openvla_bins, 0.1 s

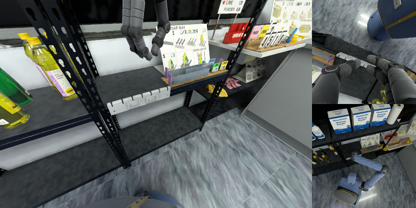R -17 -152 291, 0 74 67, -70 48 -53, 15, tips 0 -20 176, 15 18 178, -15 18 178. Base. Head 12 42. Camera 339, 0 -74 -67

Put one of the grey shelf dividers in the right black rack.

128 130 129 128 128 128 26 128 128 128 128 128 128 128 128 128 128 128 128 128 128
